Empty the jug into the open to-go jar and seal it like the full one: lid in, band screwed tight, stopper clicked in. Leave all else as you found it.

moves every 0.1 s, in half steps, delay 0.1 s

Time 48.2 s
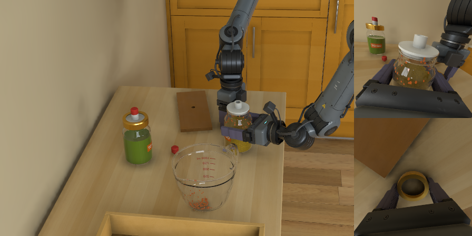C532 R530752648500600500558500582073e561646715 L526733620418510556556500583085e608649576

R500486500
R500470500500498500500
R501446498500490500500
R500424494500480500500
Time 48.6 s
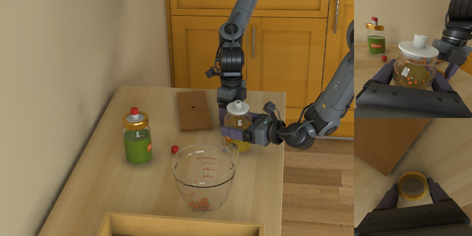C532 R530747648500600500556500583073e562645718 L526733620418510556556500583085e608649576

R500410487500464500500
R501404484501448498500e527504493
R502402480501438498500e546514466
R502402473500432500500e567522430
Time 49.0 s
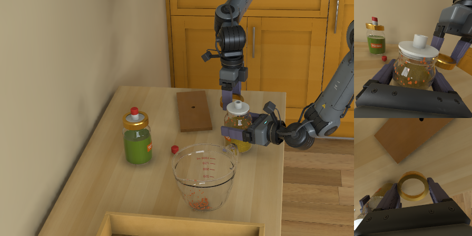C532 R530727645500600500528500596073e568645717 L526733620418510556556500583085e608649575

R501412463502428501500e585522390
R501428448502426501500e584512373
R505454426502428501500e537506398
R506480412502432501500e484508435
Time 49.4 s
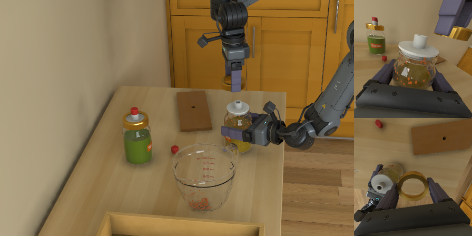C532 R531709635500600500474500597073e583649694 L526733620418510556556500583085e608649576

R504498416500442500500e456508458
R506508431498456499500
R504510453498470499500
R500508473500482500500
